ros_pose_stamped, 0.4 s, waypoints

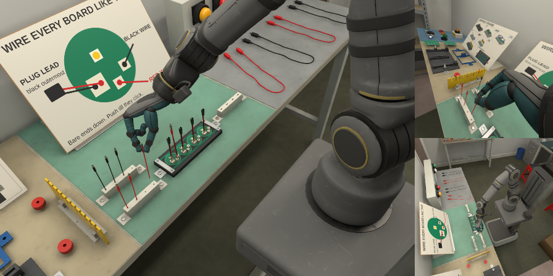R 413 181 157, -25 40 -88, 85 53 0, 0, tips 13 30 104, 14 44 105, 5 37 59. Base. Camera 18 404 635, 47 -49 -73, -75 -66 -4
pose: {position: {x: 0.4127, y: 0.1809, z: 0.1568}, orientation: {x: -0.468, y: -0.850, z: -0.116, w: 0.211}}
gripper: {position: 0.0000}
thumb: {thumb_x: 0.0127, thumb_y: 0.0303, thumb_z: 0.1044}
index: {index_x: 0.0138, index_y: 0.0440, index_z: 0.1053}
middle: {middle_x: 0.0053, middle_y: 0.0367, middle_z: 0.0593}
base: {forward: 0.0000, left: 0.0000, turn_left: 0.000}

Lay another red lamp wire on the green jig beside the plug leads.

pose: {position: {x: 0.4097, y: 0.0949, z: 0.1547}, orientation: {x: -0.470, y: -0.853, z: -0.109, w: 0.199}}
gripper: {position: 0.0002}
thumb: {thumb_x: 0.0135, thumb_y: 0.0349, thumb_z: 0.1034}
index: {index_x: 0.0141, index_y: 0.0398, index_z: 0.1038}
middle: {middle_x: 0.0053, middle_y: 0.0367, middle_z: 0.0597}
